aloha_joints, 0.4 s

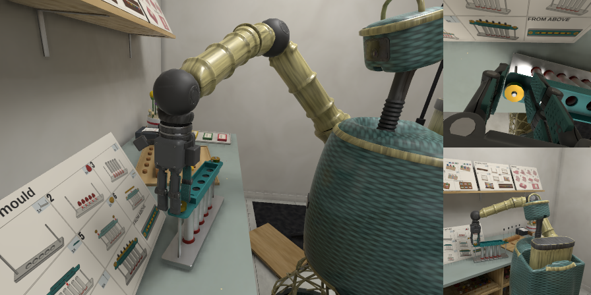R joints 139 -8 70 92 142 69 79, 507 342 177, 0 1 -100, 3 -100 -1, 37. Torso joints 407. Base. Camera 282 745 474, 28 -89 -35, -94 -33 8
[2.428, -0.147, 1.223, 1.606, 2.476, 1.198, 1.386, 0.33, 0.407, 0.000, 0.000, 0.000]

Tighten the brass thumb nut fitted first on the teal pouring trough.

[2.442, -0.129, 1.249, 1.584, 2.488, 1.248, 1.359, 0.33, 0.407, 0.000, 0.000, 0.000]
